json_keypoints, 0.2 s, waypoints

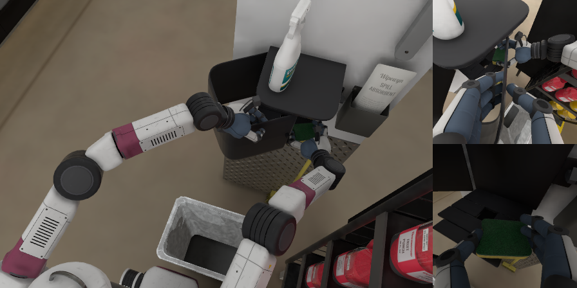R 813 -351 1172, 81 34 -48, 46 -88 15, 67, tips 0 -48 145, 23 35 147, 0 36 147, -23 42 147. L 679 -195 1342, 40 -58 -71, -82 -57 0, 1, tips 0 12 145, 23 -6 146, 0 -6 146, -23 -6 146. Camera 197 -211 2177, 42 13 -90, 31 -95 1
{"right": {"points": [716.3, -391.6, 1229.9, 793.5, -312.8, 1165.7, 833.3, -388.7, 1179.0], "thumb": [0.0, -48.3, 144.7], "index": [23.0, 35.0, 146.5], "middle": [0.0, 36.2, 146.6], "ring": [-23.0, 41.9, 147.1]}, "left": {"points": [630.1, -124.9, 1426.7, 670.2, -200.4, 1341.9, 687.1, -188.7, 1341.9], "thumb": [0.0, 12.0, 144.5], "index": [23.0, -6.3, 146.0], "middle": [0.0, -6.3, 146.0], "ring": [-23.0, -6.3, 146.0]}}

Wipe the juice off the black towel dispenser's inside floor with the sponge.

{"right": {"points": [689.7, -401.3, 1244.6, 773.4, -334.4, 1179.7, 802.7, -399.1, 1190.6], "thumb": [0.0, -44.8, 145.3], "index": [23.0, 35.3, 146.6], "middle": [0.0, 35.0, 146.5], "ring": [-23.0, 35.5, 146.9]}, "left": {"points": [629.0, -125.2, 1426.7, 669.3, -200.6, 1341.9, 685.7, -189.1, 1341.9], "thumb": [0.0, 3.0, 140.8], "index": [23.0, -0.4, 143.4], "middle": [0.0, -0.4, 143.4], "ring": [-23.0, -0.4, 143.4]}}
